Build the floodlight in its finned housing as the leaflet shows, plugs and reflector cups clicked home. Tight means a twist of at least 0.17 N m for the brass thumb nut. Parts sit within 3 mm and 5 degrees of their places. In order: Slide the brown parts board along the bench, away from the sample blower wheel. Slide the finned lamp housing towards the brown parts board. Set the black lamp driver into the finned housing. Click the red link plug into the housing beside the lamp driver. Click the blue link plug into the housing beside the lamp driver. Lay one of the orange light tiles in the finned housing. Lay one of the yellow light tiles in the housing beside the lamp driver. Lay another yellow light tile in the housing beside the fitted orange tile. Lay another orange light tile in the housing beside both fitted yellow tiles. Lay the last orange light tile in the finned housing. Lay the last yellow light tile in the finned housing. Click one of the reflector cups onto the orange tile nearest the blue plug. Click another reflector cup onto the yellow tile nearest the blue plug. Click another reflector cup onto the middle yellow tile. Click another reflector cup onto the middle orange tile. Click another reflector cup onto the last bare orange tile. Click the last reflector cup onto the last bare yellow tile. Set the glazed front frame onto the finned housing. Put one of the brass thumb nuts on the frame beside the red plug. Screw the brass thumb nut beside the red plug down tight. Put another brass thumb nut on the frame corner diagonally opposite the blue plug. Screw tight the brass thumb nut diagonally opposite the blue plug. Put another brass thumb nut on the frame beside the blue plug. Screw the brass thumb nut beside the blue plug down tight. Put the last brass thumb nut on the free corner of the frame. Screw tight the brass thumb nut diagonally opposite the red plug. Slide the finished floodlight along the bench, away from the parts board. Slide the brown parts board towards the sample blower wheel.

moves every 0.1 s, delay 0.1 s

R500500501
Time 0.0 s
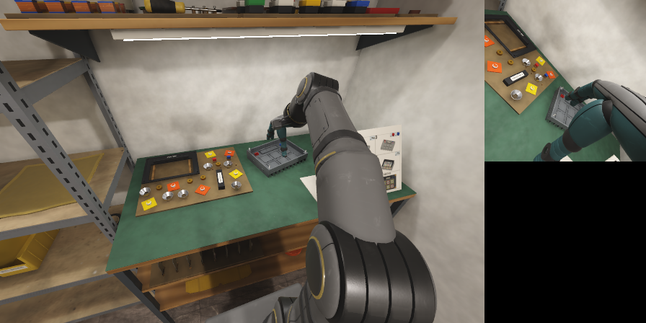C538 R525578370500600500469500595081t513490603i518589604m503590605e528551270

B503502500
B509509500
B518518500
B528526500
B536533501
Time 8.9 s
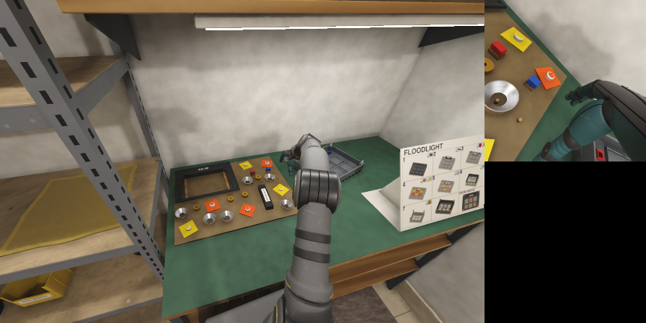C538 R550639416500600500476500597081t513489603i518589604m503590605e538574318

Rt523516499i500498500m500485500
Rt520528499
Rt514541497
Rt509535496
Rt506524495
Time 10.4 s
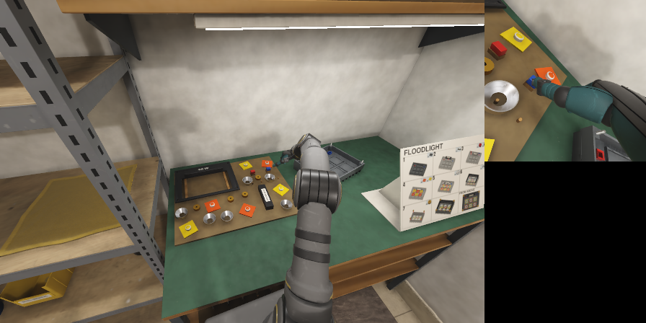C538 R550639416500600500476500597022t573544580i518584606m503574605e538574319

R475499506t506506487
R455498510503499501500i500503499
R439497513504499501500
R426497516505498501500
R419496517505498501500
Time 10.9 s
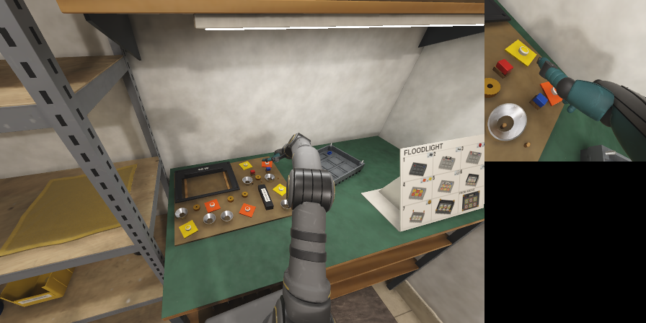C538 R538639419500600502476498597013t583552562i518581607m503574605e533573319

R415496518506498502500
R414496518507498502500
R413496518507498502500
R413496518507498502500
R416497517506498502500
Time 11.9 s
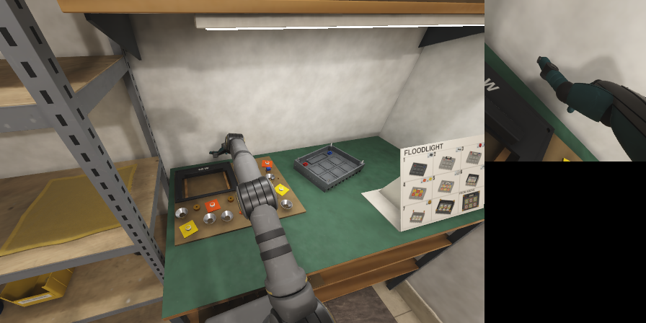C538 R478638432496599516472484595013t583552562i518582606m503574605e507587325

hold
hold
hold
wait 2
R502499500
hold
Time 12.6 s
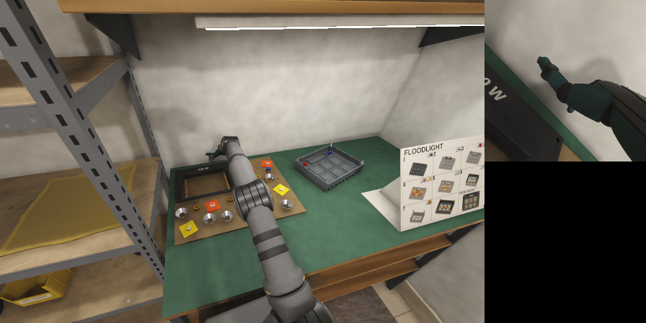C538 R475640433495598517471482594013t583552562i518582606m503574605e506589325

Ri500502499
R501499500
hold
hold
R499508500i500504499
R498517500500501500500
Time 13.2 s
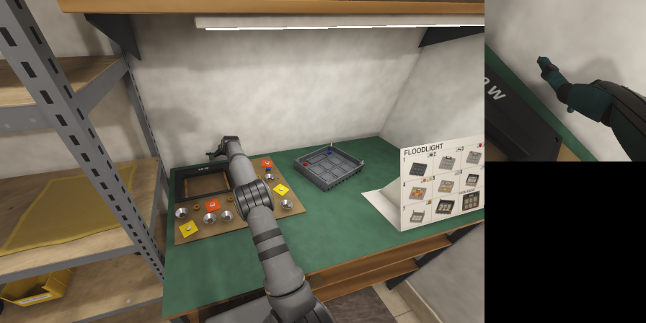C538 R475640433495598517472482594013t583552562i518581607m503574605e506589325

R497529500i500503499
R497535500500502500500i500500499
R499532498i500498500
R501525494i500494500
R503514490i500492500
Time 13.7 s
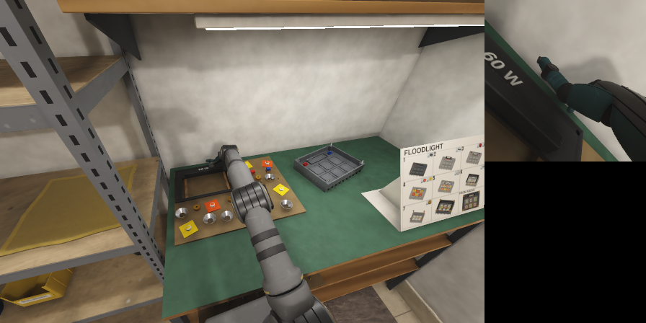C538 R474651433496598517473483595014t583552562i518583606m503574605e505593326

R504506487i500492500
R505502482
R507501477m500499500
R509501469i500493500m500493500
R510500461i499486500m500485499
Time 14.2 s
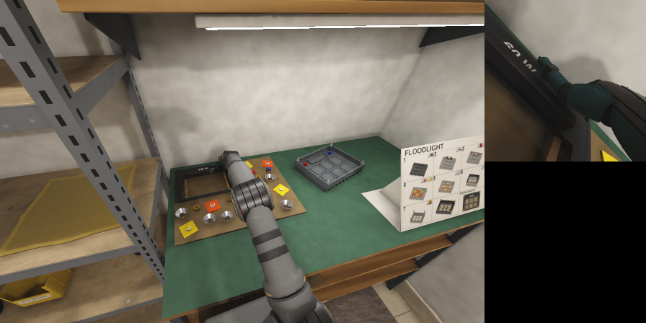C538 R476653427495598518473481595018t583552562i518582605m503583605e505587323

R511503457
R512503456
R512503459i500490500
R510503463
R509503469i500492500
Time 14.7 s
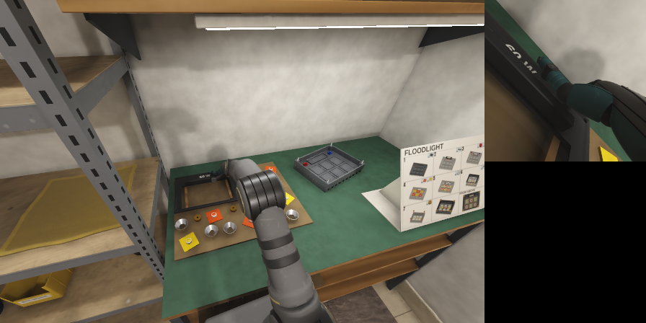C538 R480652413495598519474480594016t583552562i518578604m503583606e509573315

R507503475
R505503483
Ri500493500
R502503493
hold
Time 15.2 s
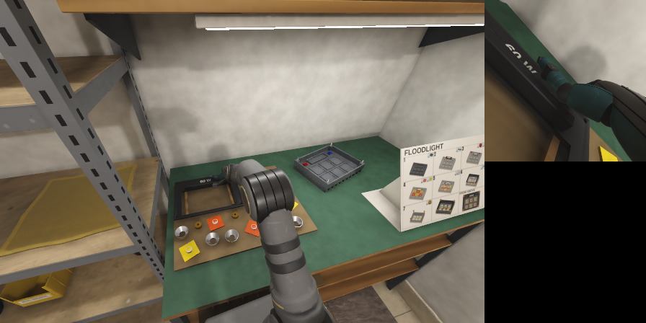C538 R481652407495598518473481594016t583552562i518578604m503583606e511568311

Ri500493500
hold
R501503496t497495508i500493502m500499500
R500502501t485492522i500482501m500493500
R499499507t470496527i499469497m500485499
R499489508t458500526i499460491m501479498
R499477506t458496520i499469492m500487499
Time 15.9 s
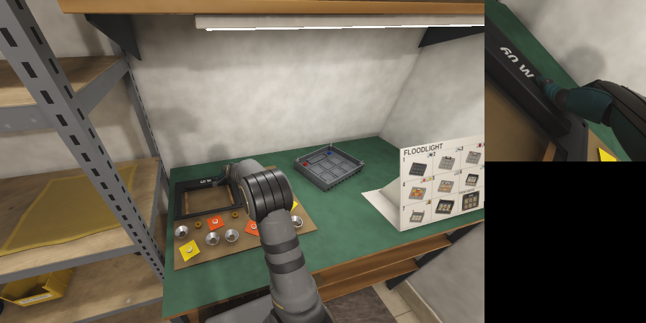C538 R480651408494598518474481595008t566548583i517564605m503574605e510569312

R502466503t463502507i500467488m500475494
R502460499t474503499i500470490m500479496
R501465500t480476508i501509507m500494502
Rt487470510i501528509m500510504
Rt489468508i501532507m500517503
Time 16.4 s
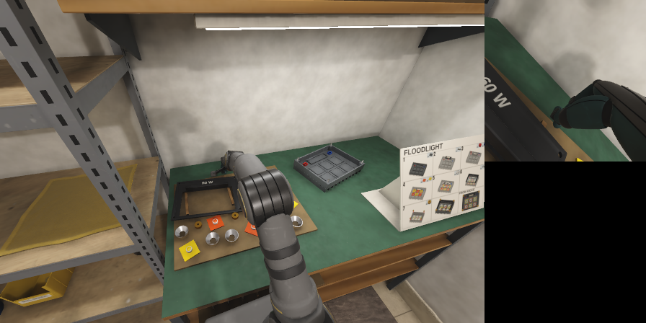C538 R481639409495598517473482595000t525542599i517535600m503551603e510566308

Rt489469504i501532504m500518501
Rt495476500i500523500m500518500
Ri500514500m500512500
hold
R501498500t499510500i500493500m500493500
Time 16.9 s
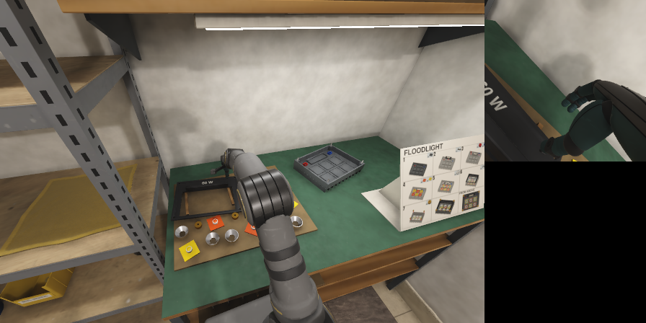C538 R481638409496598517473483595059t513504604i518575605m503575605e509565307

R501495500t500508500i500489500m500488500
R500492500t500506500i500489500m500489500
Rt500504500i500495500m500495500
Ri500497500m500498500
Rt500504500i500499500m500499500
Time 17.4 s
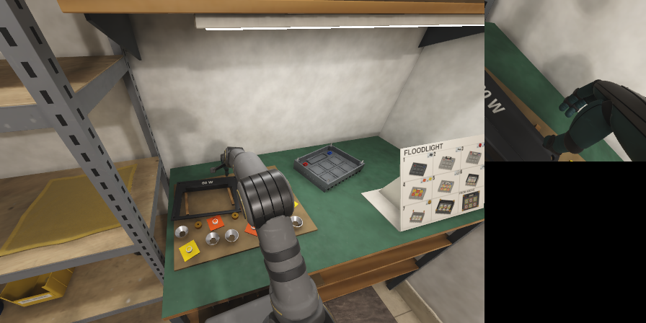C538 R481636409496598517473483595039t513512605i517564606m503564605e509565307

Rt500506499i500494499m500497499
Rt500501500i501500500m500499500
Ri500501500
Rt500499500 B500498500
Rm500501500 B499490500
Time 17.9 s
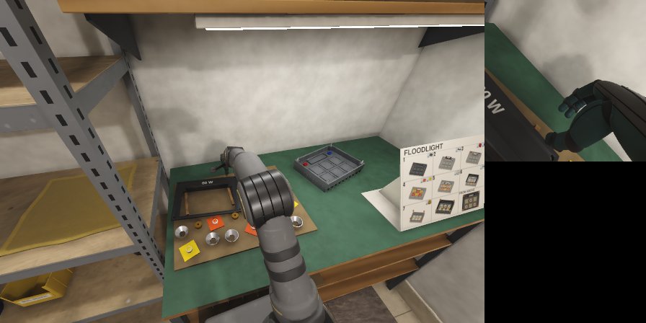C538 R480636409496598517473483595035t513515604i518562605m503563605e509565306

B498477500
B497464500
B497453500
B496445500
B496440500
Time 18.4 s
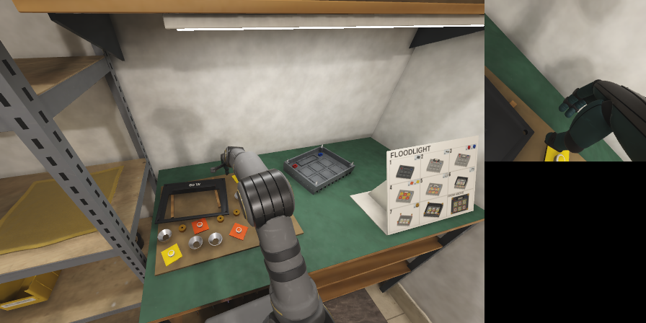C538 R481636409496598517473483595035t513515604i517563605m503564605e507565306

B495437500
B495437500
B496441500
B497448500
B497457500
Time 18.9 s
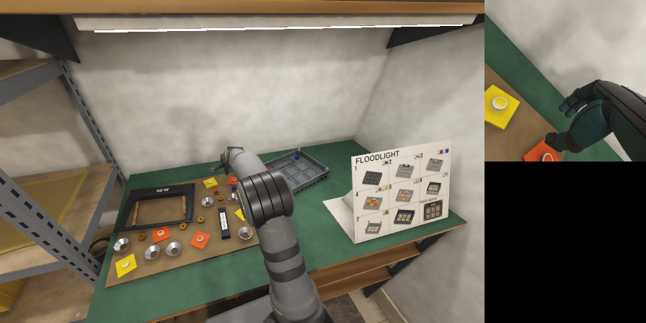C538 R480636409495598517473482595035t513515604i517563605m503564605e506565306

B498469500
B499482500
hold
hold
hold
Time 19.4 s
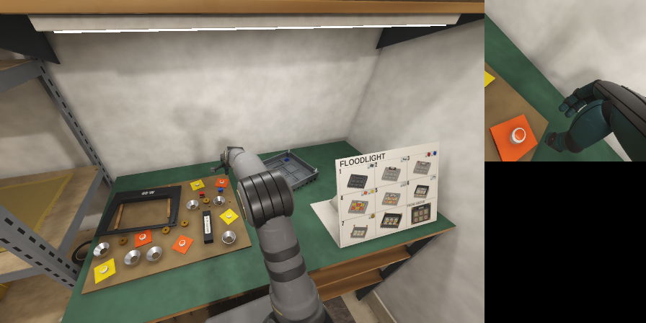C538 R480636409495598517473483595035t513515604i517563605m503564605e509565306

hold
hold
hold
R508492500499503500500
R519485499498507500500
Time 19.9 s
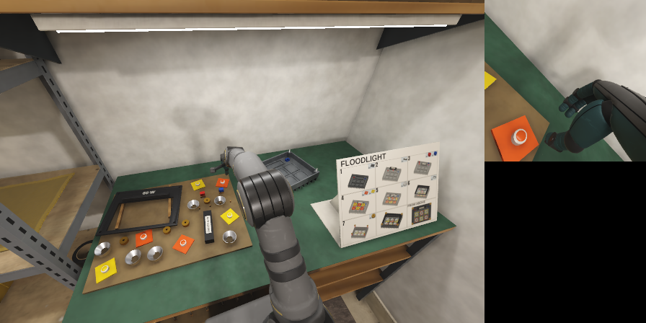C538 R481636409496598517473483595035t513515604i517563605m503564605e509565306

R539481499497514500500
R557482497495521499500
R571485491494528499500
R576488482493532500500
R573490467492534501500
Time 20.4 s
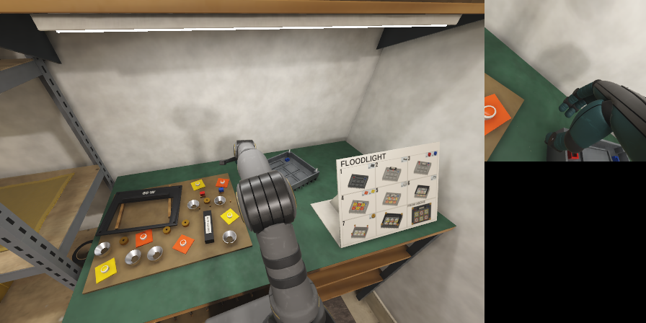C538 R499630407500599512496488599035t513515604i517563605m503564605e509562302

R566493453492535501500
R557497442493533501500
R547502438494530501500
R534511448495522502500
R522518463496515501500
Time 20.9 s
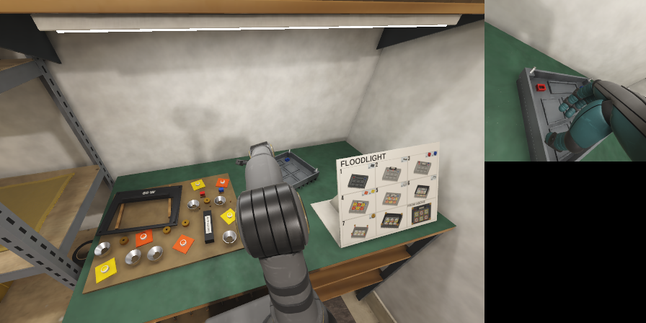C538 R522628388501600503539497592035t513515604i517563605m503564605e509556290

R512516479
R506510490498504500500
hold
hold
hold
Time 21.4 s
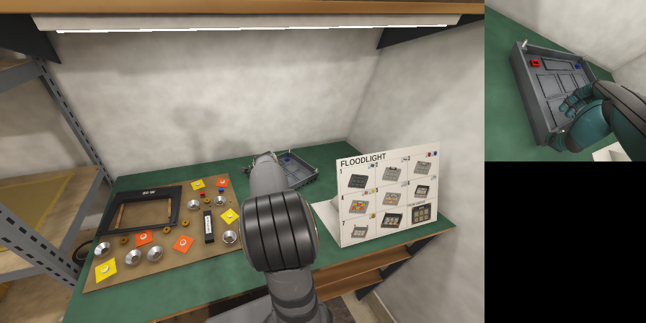C538 R526633381500600500548500588035t513515604i517563605m503564605e510555285

hold
hold
R500500501
R499500501
hold
R499500501
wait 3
R501507500
R501514500
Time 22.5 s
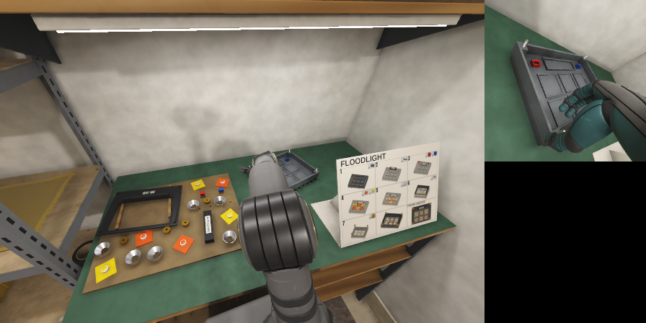C538 R526633381500600500548500588035t513515604i517563605m503564605e510555285

R501522500
R500525500
R500523498
R498518497
R495511495
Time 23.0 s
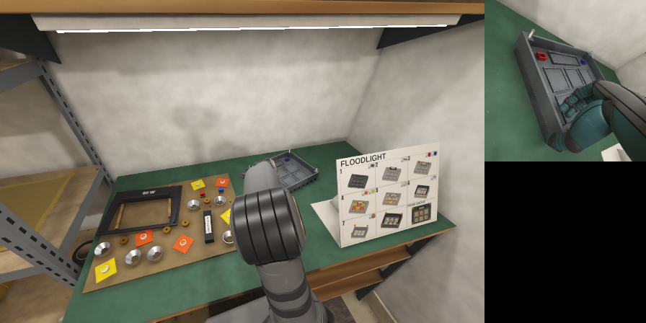C538 R526640381500600500548500588035t513515604i517563605m503564605e507556288

R491506493
R485502491
R478501487
R470501483i501495500
R461501479i501489500
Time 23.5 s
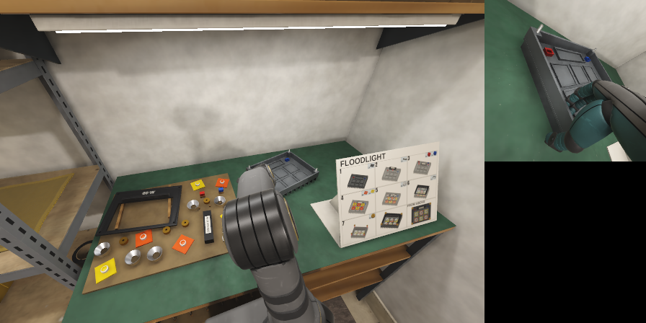C538 R522643378500600500548500588041t513515604i516572605m503566606e504557286

R455501476i503483499m501492499e483502475
R454501474i503477499m501488498e484503473
R457501474i503472498m502485498e486503474
R461501475i502468498m502484498e491502476
R469501477i502466496m501483497
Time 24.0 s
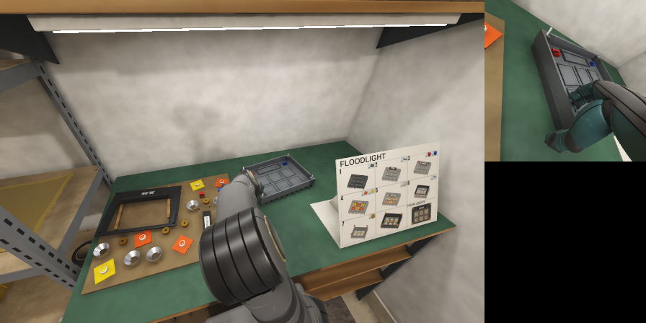C538 R509643370500600500549500587048t513515604i516581604m503572606e498558277

R476501480i501464495m501484496
R484501484i501463494m500484496
R489500489i500464492
Ri500466492
Ri499469491
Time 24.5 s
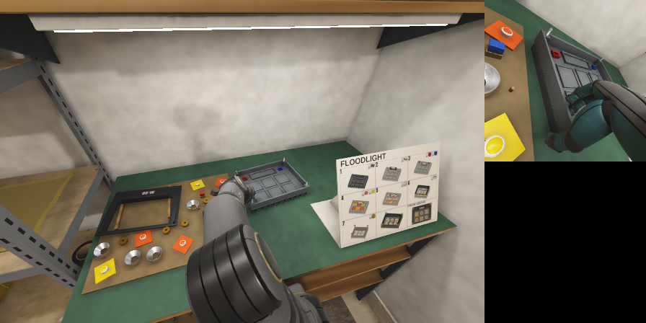C538 R503643365500600501549500587035t513515604i518567605m504559604e497558271

Ri499472491m500498499
Rm499500500
Rm499502500
Ri497478491m499504501
Ri496480492m500505501
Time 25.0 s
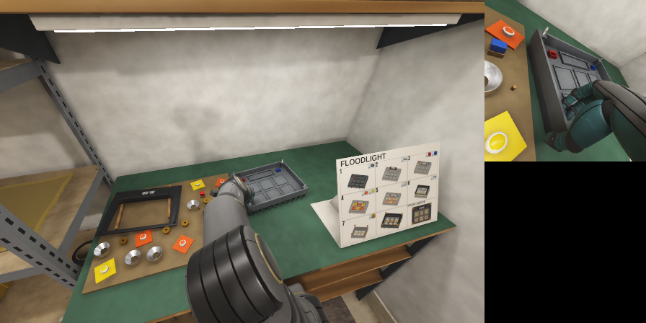C538 R502643364500600500549500587028t513516604i521558605m503555603e497558271

Ri497482493m500506501
Ri499486494m500505501
Ri500488496m500503501
Ri500491497
Ri500493498
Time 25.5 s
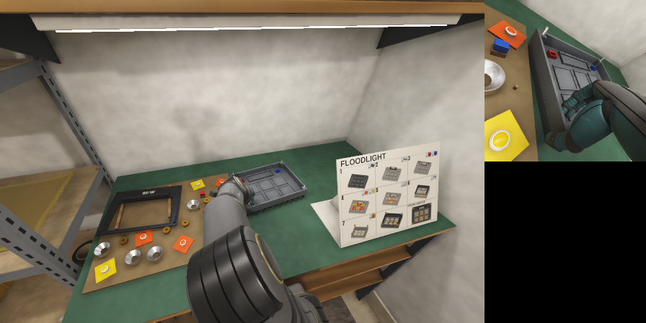C538 R502643364500600500548500588029t513516604i517552603m503563605e497558271

Ri500495498
Ri500497499
R501500503t500495500i501505501m500506500
R505500507t500491500i501512502m500509500
R506492509i501514502
R505480507i500513501
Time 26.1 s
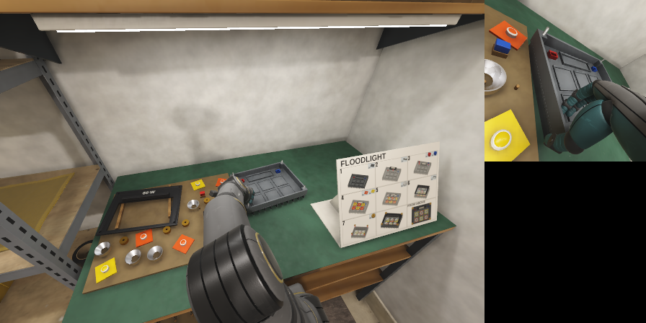C538 R502643365500600500548500588038t513512604i518557604m503568605e498558272

R495471511500493500500i500509500
R482467518500484500500
R470471528500475500500
R463479534500470500500
R461486536501467500500
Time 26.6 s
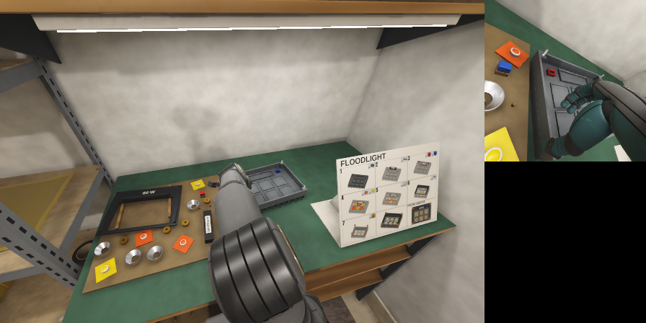C538 R499634370500600500536500593052t513507604i518572605m503572605e504555274

R461491535501466500500
R462495534501465501500
R463497532500465501500
R464499530500465501500
R464500528500465501500
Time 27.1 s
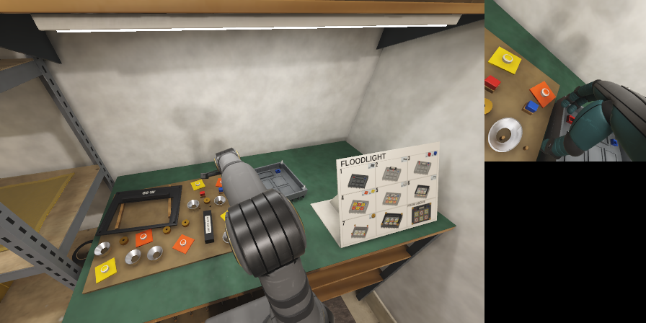C538 R484630383501600500491500600052t513507604i518572605m503572605e507556286

R463501524500465501500
R462502519500465502500
R464503506500465502500
R468504491500465502500
R477504477501466501500
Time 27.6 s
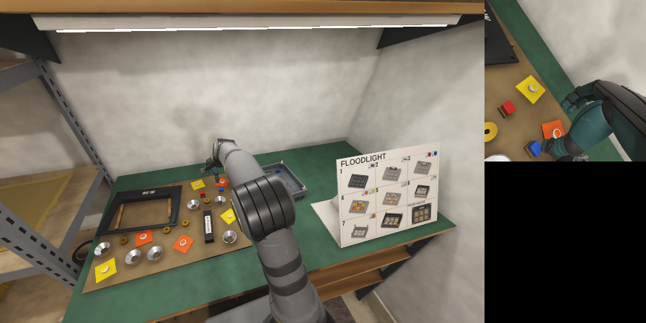C538 R469630392501600499447501585052t513507604i518572605m503572605e508561299

R486504466501466501500
R495504460500465500500
R501504457500465500500
R504504455500465500500
R506504454500465501500
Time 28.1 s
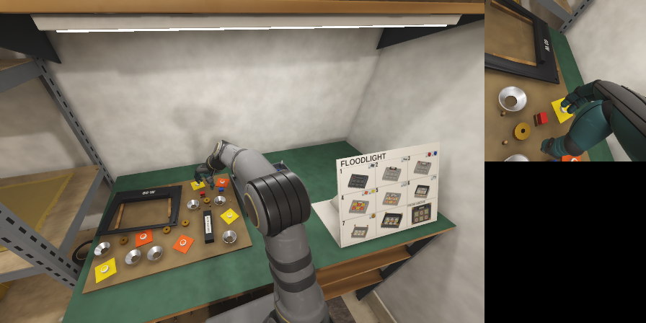C538 R463632380500600500415500552052t513507604i518572605m503572605e514559300

R507504451499465500500
R508505449499465500500
R509507446499466500500
R510509444499467500500
R509514452499472500500
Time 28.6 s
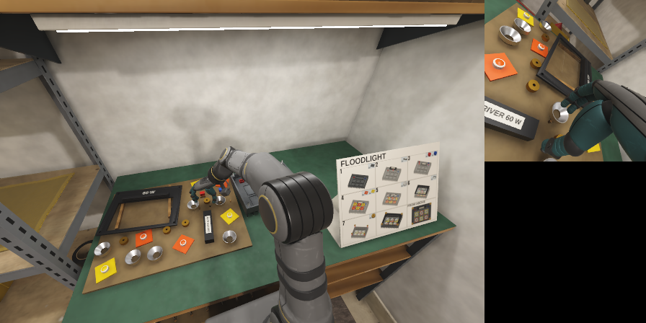C538 R466634361500600501400500508052t513507604i518572605m503572605e519556295

R507519464499479500500
R504517479499487500500
R502512489
hold
R501502499
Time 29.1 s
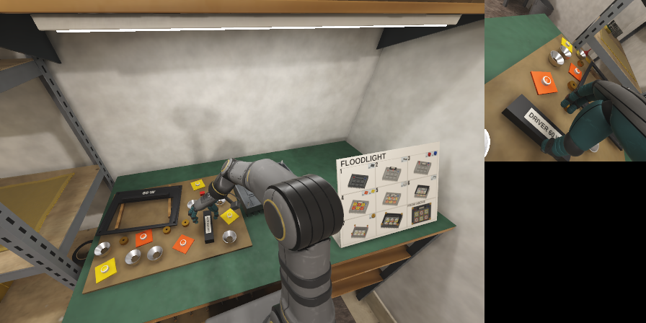C538 R468640347500600500402500481052t513507604i518572605m503572605e520555292

hold
hold
R502508501t500506500i500496500m500496500
R503515501501499499500t500507500i500495500m500495500
R503520500i500495500m500495500
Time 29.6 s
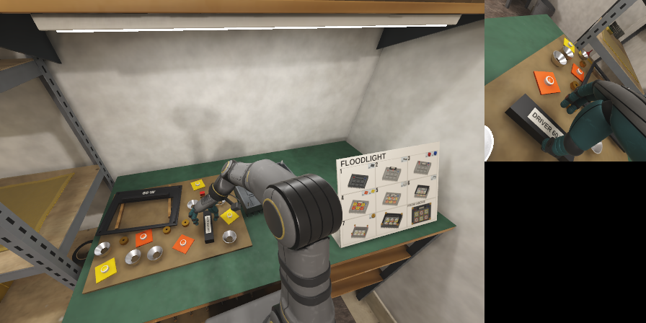C538 R468641347500600500402500480048t513509604i518570605m503570605e520555293

R502519500t500505500i500495500m500495500
R502514500500500500500i500495500m500495500
Rt500504500i500495500m500495500
Rt500504500i500495500m500495500
Ri500495500m500495500
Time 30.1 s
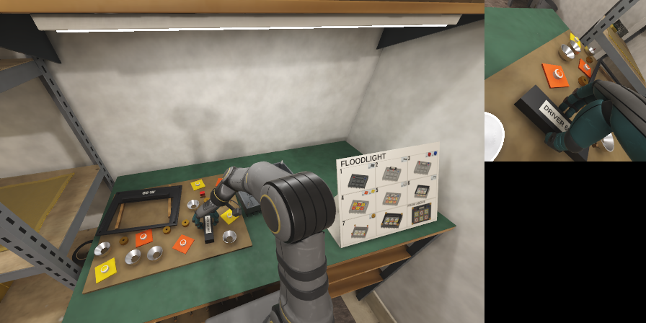C538 R469647347500600500402500479034t513516604i518562605m503562605e519556295

Rt500503500i500495500m500495500
Rt499503500i500495500m500495500
Rt499500500i500499500m501500500
R500498501t500506499i499497499m500499499
R500488501t501512498i499495499m500498499
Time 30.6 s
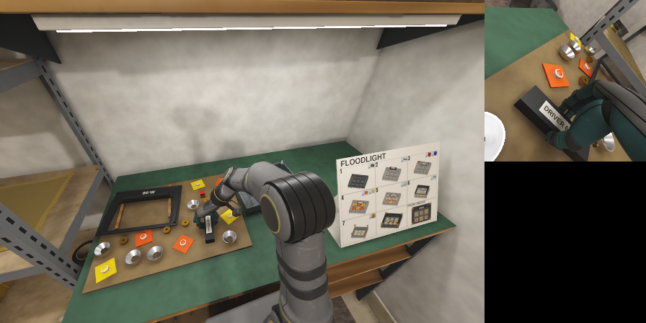C538 R469647347500600500402500479028t513517605i518558606m504558605e519556295

R500475502500501500500t501514497i499493498m500496499
R504458505500507500500i500492498
R510447512500514500500t501513497i500490497m500494498
R522450527500522500500
R534461542500527500500
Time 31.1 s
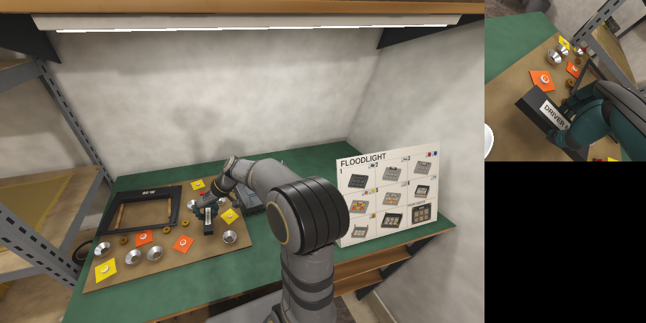C538 R470635349501600500401501488025t513520604i518557605m503558605e521554290

R543476553500531500500
R547487558500533500500
R547493558500534500500
R546496557500535500500
R545497556501535500500
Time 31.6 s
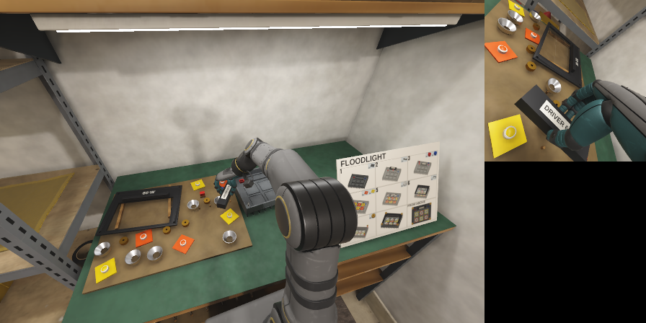C538 R486627369501600500404501529025t513519604i518557605m503558605e523554291

R545497555501535500500
R546497556501534500500e497509521
R547497557501534500500
R548497559501534500500
R548498561501534500500
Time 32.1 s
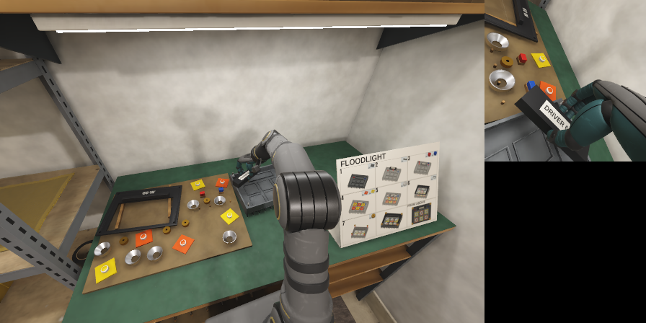C538 R504626391500600500428501569025t513519604i518557605m503558605e523557299

R548504559501531500500
R543512554501527500500
R531521538501520500500
R517526522501514500500
R508521509
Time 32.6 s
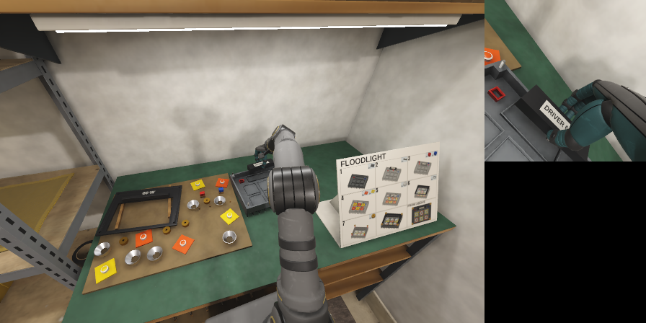C538 R520630411500600500458500591025t513519604i518557605m503557605e523566312

hold
R501505501
hold
hold
hold
R497504495504500501500
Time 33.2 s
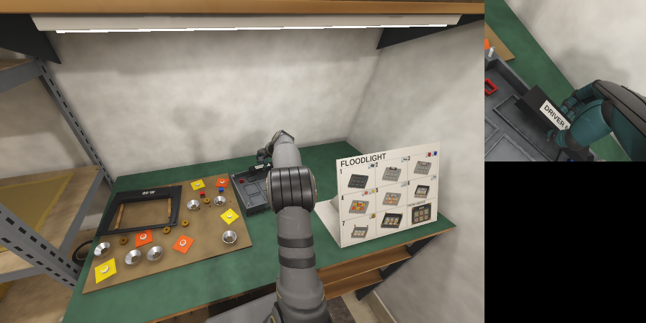C538 R521634412500600500463500593025t513519604i518557605m503557605e523568314

R495510491508500502500
R494515489509500503500
R496516491508500502500
R498514495
R499511497
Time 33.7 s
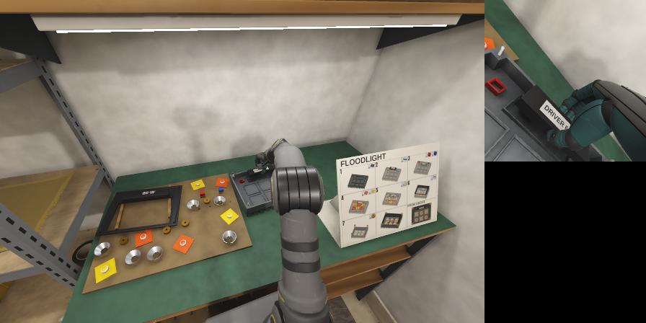C538 R520638410497600509463491592025t513519604i518557605m503557605e525565311

R500509499
R500507500
R500505500
hold
hold
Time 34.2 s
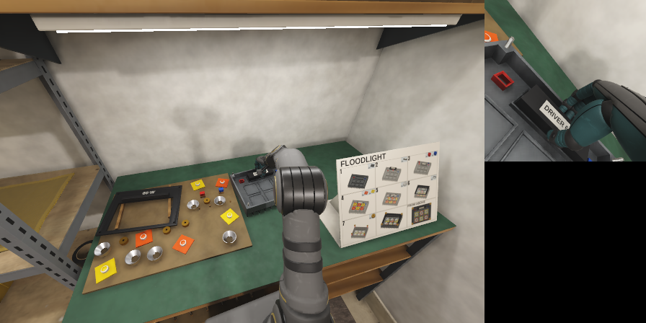C538 R520642410497599511463489592025t513519604i518557605m503557605e526565311

hold
Rt500511498i500494499m500497500
Rt500504500i500498500m500499500
Rt500499500i500501500m500501500
Rt500499500i500501500m500502500
Rt500499500i500502500m500503500
